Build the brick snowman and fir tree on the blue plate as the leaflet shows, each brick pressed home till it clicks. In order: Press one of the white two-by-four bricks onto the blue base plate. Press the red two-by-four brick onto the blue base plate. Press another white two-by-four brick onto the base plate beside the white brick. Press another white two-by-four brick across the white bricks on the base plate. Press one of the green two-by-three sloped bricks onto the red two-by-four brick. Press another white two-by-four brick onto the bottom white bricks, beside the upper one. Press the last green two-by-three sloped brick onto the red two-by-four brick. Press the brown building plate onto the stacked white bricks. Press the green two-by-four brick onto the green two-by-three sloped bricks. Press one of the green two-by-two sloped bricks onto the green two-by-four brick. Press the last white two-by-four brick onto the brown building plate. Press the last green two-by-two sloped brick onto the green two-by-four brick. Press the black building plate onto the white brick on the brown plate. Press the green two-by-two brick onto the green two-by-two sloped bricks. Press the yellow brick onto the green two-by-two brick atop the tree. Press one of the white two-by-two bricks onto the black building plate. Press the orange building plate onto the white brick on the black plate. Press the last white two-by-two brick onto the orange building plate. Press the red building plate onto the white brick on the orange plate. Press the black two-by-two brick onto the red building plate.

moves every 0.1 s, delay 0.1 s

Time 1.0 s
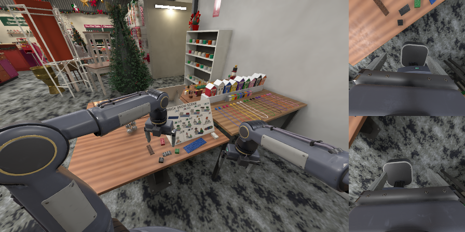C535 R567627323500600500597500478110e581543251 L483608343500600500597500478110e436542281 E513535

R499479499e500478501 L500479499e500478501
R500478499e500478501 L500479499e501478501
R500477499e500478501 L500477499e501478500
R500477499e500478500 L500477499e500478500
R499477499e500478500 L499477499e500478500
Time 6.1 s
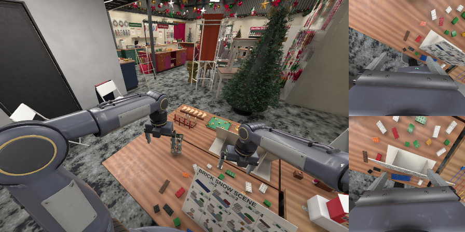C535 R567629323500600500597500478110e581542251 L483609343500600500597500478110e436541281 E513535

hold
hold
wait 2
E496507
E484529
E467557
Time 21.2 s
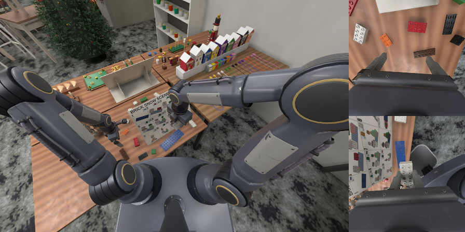C558 R503636318500600500573500432030e554532279 L409683319500600500540500408110e410550295 E500558

R477551488
R481554490500501501500
R484555492501501501500
R488555493501501501500
R490556493
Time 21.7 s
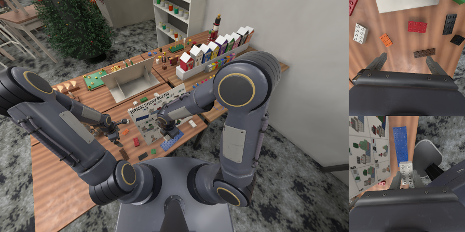C558 R491663313500600500572500430030e530540292 L409684319500600500540500408110e410550295 E500558

R493556495500501501500
R494555497
R497550498500501500500
R498541498501501500500
R500528498
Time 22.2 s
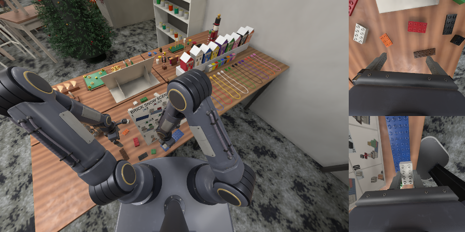C558 R487691311500600499571499429030e508558302 L410684319500600500540500408110e410550294 E500558

R500517499
R500508500
R501503500
hold
hold
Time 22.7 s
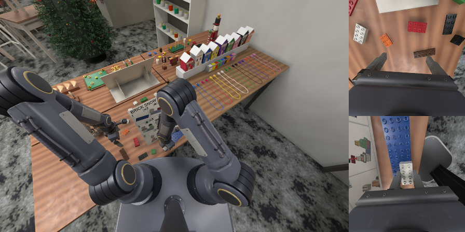C558 R487700311500600500570500429030e501565303 L410684319500600500540500408110e410550295 E500558

hold
R501503499
R501507500
R501508500
R501505500
R501505499
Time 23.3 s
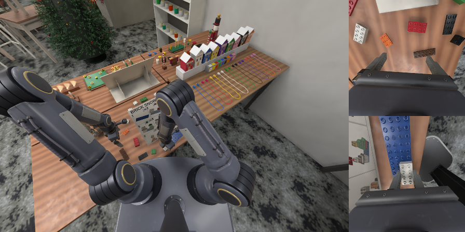C558 R487703311500600500570500429030e500567304 L410684319500600500540500408110e410550295 E500558

R501506499
R501506499
R501508499
R501511499
R501512499
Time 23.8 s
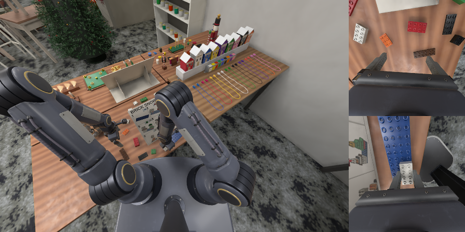C558 R487705311500600500570500429030e499569305 L410684319500600500540500408110e410550295 E500558

R501511499
hold
hold
R502505499500501500500
R502501499500501500512
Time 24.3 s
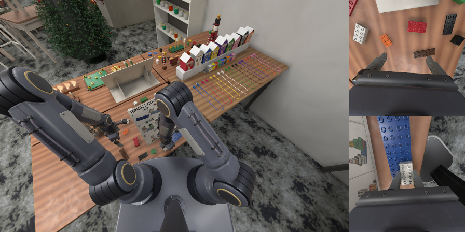C558 R487705311500600500571500429030e499569306 L409684319500600500540500408110e410550295 E500558

R502499499
hold
hold
R500499499
hold
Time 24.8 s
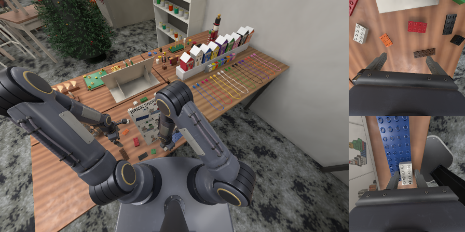C558 R487705311500600500570500428042e500569305 L410683319500600500540500408110e410550294 E500558

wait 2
R501490499 L502497499501500499468
R502479499 L503494499501500498500
R506470500500497500500e521475496 L505492499501500497500
R512467501500495500500e529472498 L508491500502500496500
R525468504500493500500e536472501 L512493500502500496500
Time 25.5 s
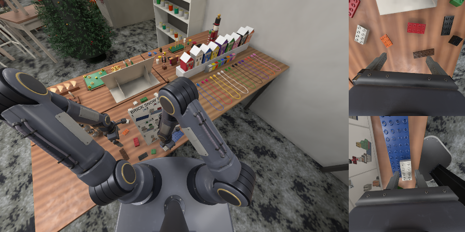C558 R488697311500600500571500429042e504562304 L411682319503600501540500408110e409549292 E500558

R537470506500492500500e543473502 L516496500502500496500
R545476507500492500500e545477503 L518500500502500496500
R549480507500492500500e547481504 L517502500502500496500
R550485508500492500500e546486504 L516504500502500496500
R551488508500492500500e547489504 L515506500501500497500
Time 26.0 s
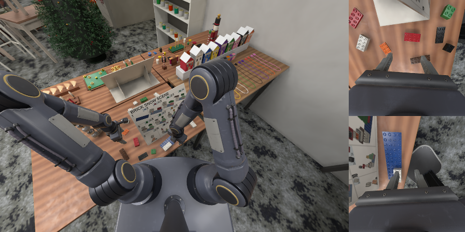C558 R506683314500600500580500440042e525550304 L418681319510599504540500408078e407549289 E500558

R552491508500492499500e548492503 L515508500501500497500
R551493508500493499500 L515509500502500496500
R552495509500492500500 L513510499502499496500
R553495508500492500500 L511511499502499496500
R553497508500492500500 L511512500502500496500
